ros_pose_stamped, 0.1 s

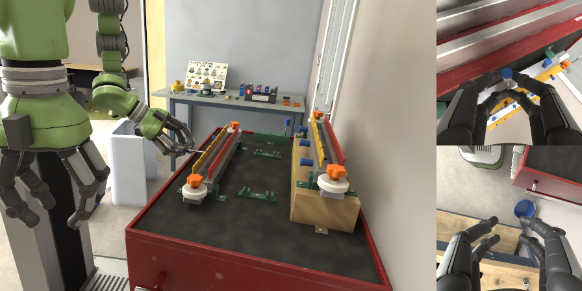R 358 -519 1100, 0 0 -100, 99 14 0, 35, tips 19 -26 147, 18 26 147, -18 25 147, -18 -25 147. L 418 -61 1015, 76 24 -61, 13 86 50, 9, tips 19 8 145, 18 -16 146, -18 -5 146, -18 4 145. Base. Camera 583 -791 1315, -9 92 -37, 99 12 5
right_pose: {position: {x: 0.3577, y: -0.5185, z: 1.1001}, orientation: {x: -0.655, y: -0.755, z: 0.001, w: 0.002}}
right_gripper: {position: 0.0354}
right_thumb: {thumb_x: 0.0189, thumb_y: -0.0257, thumb_z: 0.1471}
right_index: {index_x: 0.0184, index_y: 0.0257, index_z: 0.1471}
right_middle: {middle_x: -0.0184, middle_y: 0.0252, middle_z: 0.1470}
right_ring: {ring_x: -0.0184, ring_y: -0.0253, ring_z: 0.1468}
left_pose: {position: {x: 0.4179, y: -0.0612, z: 1.0147}, orientation: {x: 0.167, y: 0.881, z: 0.209, w: 0.390}}
left_gripper: {position: 0.0090}
left_thumb: {thumb_x: 0.0185, thumb_y: 0.0085, thumb_z: 0.1454}
left_index: {index_x: 0.0184, index_y: -0.0165, index_z: 0.1459}
left_middle: {middle_x: -0.0184, middle_y: -0.0052, middle_z: 0.1455}
left_ring: {ring_x: -0.0184, ring_y: 0.0039, ring_z: 0.1455}
base: {forward: 0.0000, left: 0.0000, turn_left: 0.000}

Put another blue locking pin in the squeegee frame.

right_pose: {position: {x: 0.3581, y: -0.5187, z: 1.0999}, orientation: {x: -0.655, y: -0.755, z: 0.001, w: 0.003}}
right_gripper: {position: 0.0355}
right_thumb: {thumb_x: 0.0189, thumb_y: -0.0258, thumb_z: 0.1471}
right_index: {index_x: 0.0184, index_y: 0.0258, index_z: 0.1471}
right_middle: {middle_x: -0.0184, middle_y: 0.0253, middle_z: 0.1470}
right_ring: {ring_x: -0.0184, ring_y: -0.0258, ring_z: 0.1467}
left_pose: {position: {x: 0.4246, y: -0.0621, z: 1.0152}, orientation: {x: 0.167, y: 0.881, z: 0.209, w: 0.391}}
left_gripper: {position: 0.0000}
left_thumb: {thumb_x: 0.0184, thumb_y: -0.0189, thumb_z: 0.1283}
left_index: {index_x: 0.0184, index_y: 0.0237, index_z: 0.1206}
left_middle: {middle_x: -0.0184, middle_y: 0.0313, middle_z: 0.1176}
left_ring: {ring_x: -0.0184, ring_y: -0.0325, ring_z: 0.1167}
base: {forward: 0.0001, left: 0.0000, turn_left: 0.000}
